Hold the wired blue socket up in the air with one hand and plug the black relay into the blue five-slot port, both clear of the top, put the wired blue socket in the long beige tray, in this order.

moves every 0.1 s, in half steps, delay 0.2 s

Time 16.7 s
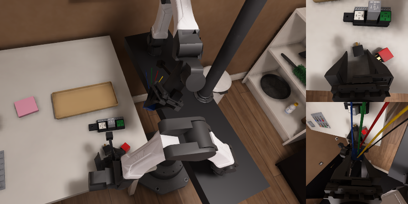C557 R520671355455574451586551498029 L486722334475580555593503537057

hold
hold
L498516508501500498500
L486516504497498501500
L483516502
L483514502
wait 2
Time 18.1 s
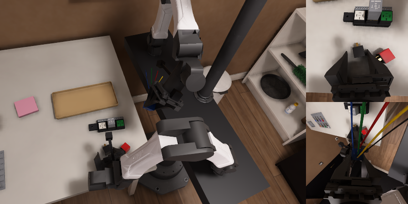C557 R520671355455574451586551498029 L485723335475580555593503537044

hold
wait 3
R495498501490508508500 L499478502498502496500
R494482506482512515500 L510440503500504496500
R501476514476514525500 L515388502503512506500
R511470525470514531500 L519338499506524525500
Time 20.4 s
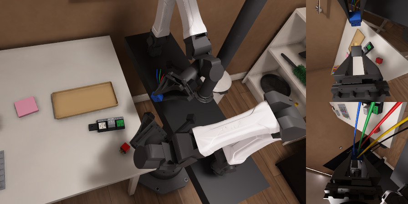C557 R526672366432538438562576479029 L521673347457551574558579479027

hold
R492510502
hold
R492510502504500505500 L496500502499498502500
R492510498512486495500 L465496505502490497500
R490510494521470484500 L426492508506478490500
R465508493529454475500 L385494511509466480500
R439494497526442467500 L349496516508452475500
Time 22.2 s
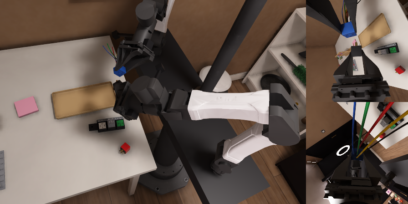C557 R491656383474540412564575516029 L493658371421549537553585500027

R536464545481470549500 L533426526503466546500
R532470528481482544500 L532426524512474539500
R534480509485488533500 L524426526520482530500
R534482494488492525500 L513432529526488520500
L504446521524492514500
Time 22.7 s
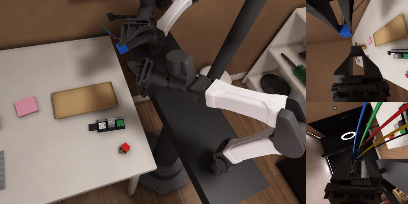C557 R495646395480519404538592511029 L502649383408529525530595501027

R530476488
hold
hold
hold
hold
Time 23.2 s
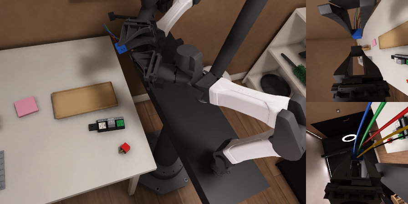C557 R493648396474519405535593509029 L504644386406522525525597508027

R552474479
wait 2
R541482485498476511500 L492474498508490507500
R533484491507470509500 L488466493508482510500
R541476496507460511500 L490458494509474512500
R548462505505454515500 L490446497511468516500
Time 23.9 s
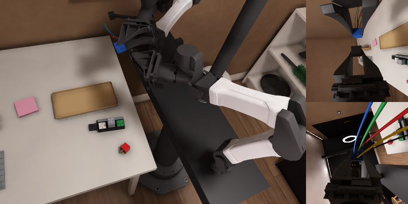C557 R493648396475519405534594510029 L504643386405522523524597509027

R551440509501454519500 L495436504512466519500
R560432508497454521500 L498428511514466520500
R553436508495460520500 L503428515517470519500
R541440510493470519500 L503436518
R532444505492482518500 L501448519515484514500
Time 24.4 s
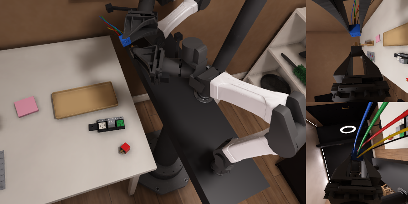C557 R497639399490519402523596516029 L505639388402516511517598512027

R529446498490488517500 L499460518513490510500
R526452495 L496468514
L496470511510496506500
R506462501491500511500
R501468503
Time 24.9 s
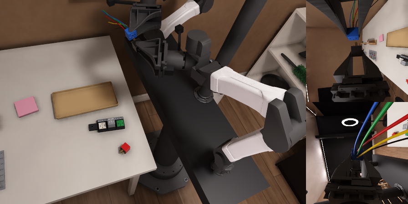C557 R501634399497515401516598515029 L506636391401513507514598514027

hold
hold
hold
hold
hold
R494498494500500504500 L495478504509498505500
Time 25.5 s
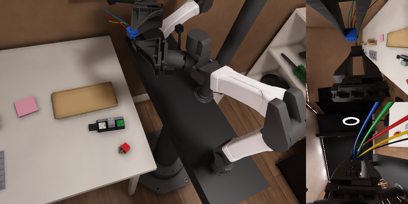C557 R501633399497514401515598514029 L506636391401513507513598514027

R489518487504500500500 L495484504507500504500
R487526483507498500500 L494486503505500503500
R485530482
L495486504
L497486505
hold
R490502497500502507500
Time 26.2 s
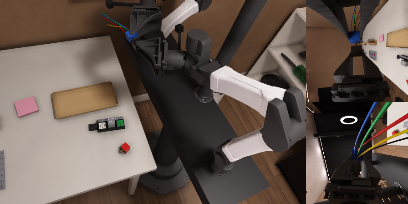C557 R501637397499518402518597517029 L505636391401513506513598514027

R491502495
hold
hold
hold
R493500496500500507500
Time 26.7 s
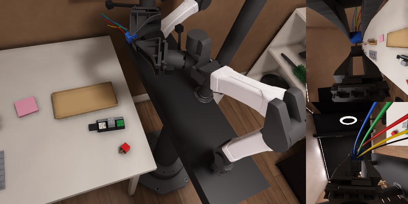C557 R501637397499518402517597518029 L505636391401513506513598514027

R496498495 L495486504
R499498495500498507500
R501498494500496507500
R507498492499494506500 L498484511507502504500
R510500492500490504500 L499482518508506502500
R512500491
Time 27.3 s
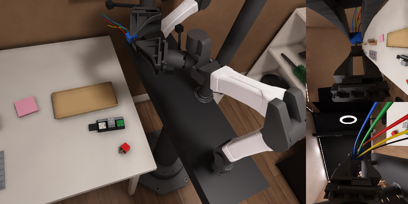C557 R501637397500518402515597518029 L505636391401513506513598514027

hold
hold
R509500493
hold
hold
R506502494498494499500 L497482512
R506502494499494495500 L497482510505502503500
hold
R509502493
R517500491499490495500 L500482516508506502500
R522500490497486494500 L501482522508508502500
R524500491
R524500491497484494500
L500480521508508502500
hold
R522500490
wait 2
R533498487497478494500 L501470538515512506500
R550498483495470493500 L502458557521518508500
R580500478494452487500 L509446584526528511500
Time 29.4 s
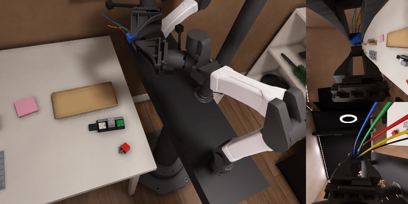C557 R502637396501518402515597518029 L506636391401513507514598514027

R616500473491432483500 L519436611532540512500
R649500471490412478500 L531426634539554513500
R683498473487392471500 L544418654544566516500
R710496477484378468500 L555412671547576518500
R732492483484366465500 L563406685549584519500
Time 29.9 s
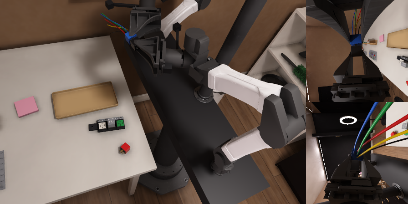C557 R502637396500518402516597518029 L504636393401512506512598515027

R739492485482362464500 L567404686549588519500
R731488485484366465500 L567406678545586517500
R500500500500500500500 L500500500500500500500
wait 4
R484494507499510502500 L497500485499492502500
R462490517500522507500 L494502466495482501500
R457490519500526507500 L493502464495480501500
R463490515500522507500 L496502467495484501500
R482488508500510504500 L497498485499492502500
R500488500497498501500 L502496501502500501500
R504488498497496501500 L502494504502502501500
L502494504
hold
hold
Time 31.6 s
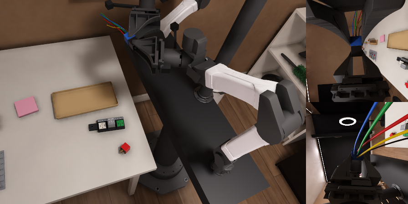C557 R500638396497519402515597519029 L503637393401511503511598517027

R504492500497496501500 L500494500502500501521
R506496501500494500500 L502496497
R492504509503498490500 L508502486498498499500
R470514520509506477500 L518508473497498498500
R426530528514530453500 L531510458495498497500
R391540531513552434500 L544510445
R371542522509564422500 L551510437
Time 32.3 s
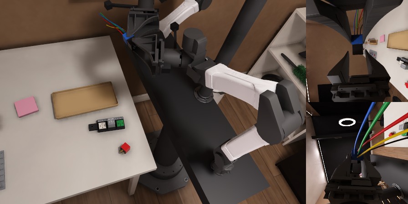C557 R496640398494522403522595521029 L503637392401511503511598517048

R360542513505574417500 L549510436499498497500
R355542510502584418500 L541514445
R354538505496592424500 L531518455
R362544498492600426500
R372552490488606430500 L513520482498498496500
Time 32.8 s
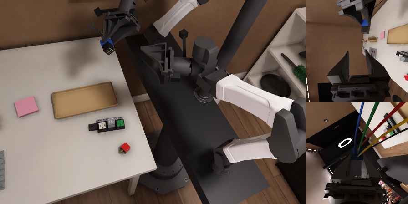C557 R475652400477540411570570514029 L511636383401510503511598517048

R385558474482610436500
R391560464478614443500
R396560455474618450500 L508514491
R398558449467622457500
R401560440460624470500 L508512491
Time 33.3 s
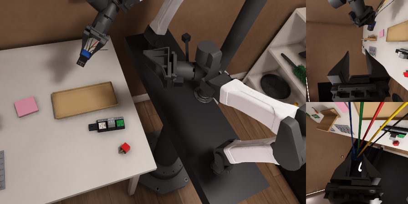C557 R458670397456559432590532469029 L512637381401511503512598517048

R406566431457624479500 L509512489
R414574417453616489500
R425584407451606497500
R444608421460582505500
R466630443472558504500
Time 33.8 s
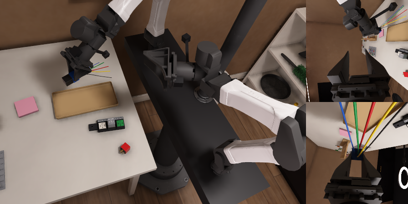C557 R447689386437566460558507419029 L512638381401511503512598517048

R483628474484534504500
R496616500495518501500
R501592510497508501500 L506510490
R497562505499506502500
R493542500496504502500
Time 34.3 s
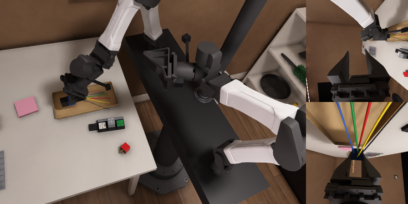C557 R446715380431567473536499407029 L512638381401511503512598517048

R494534499496504502500
R495528501
hold
R496510502
R495500501500502500500
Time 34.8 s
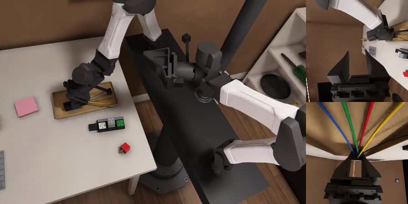C557 R445721380431567473535499406029 L512638381401511503512598517048

R495498501
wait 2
R497494498500500500523
R501490498
R512482507502502497500
R525468517506504494500
R529434522
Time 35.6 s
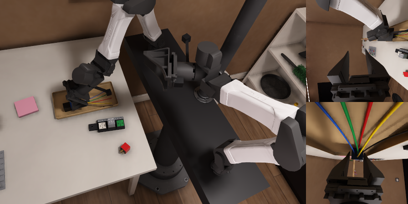C557 R445721379431567472536498407052 L512638381401511503512598517048

R528396519504506498500
R533372519
R540370519502504501500
R539382516500504500500
R535394511499504502500
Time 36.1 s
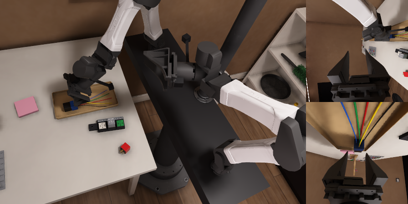C557 R449708381431567473535499406052 L512638381401511503512598517048

R525412505495504504500
R516428500494504506500
R507446500
hold
hold
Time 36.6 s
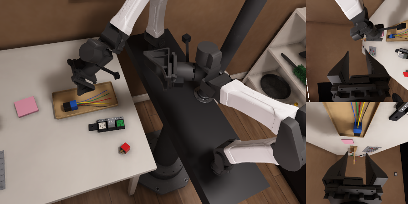C557 R454692382430565471536497407052 L512638381401511503512598517048

hold
hold
hold
hold
hold
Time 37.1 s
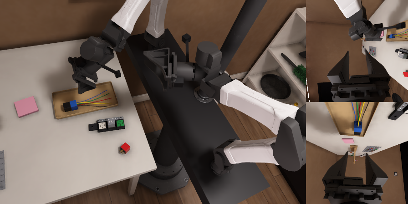C557 R454692383430566472535497406052 L512638381401511503512598517048

hold
hold
hold
hold
hold
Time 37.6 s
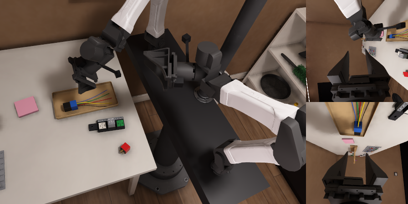C557 R454692383430566472535497406052 L512638381401511503512598517048

hold
hold
hold
hold
hold
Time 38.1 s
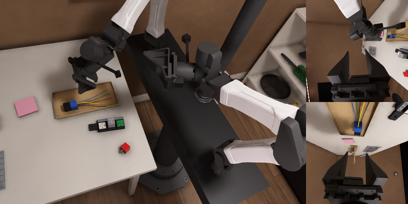C557 R454692383430566472535497406052 L512638381401511503512598517048

done
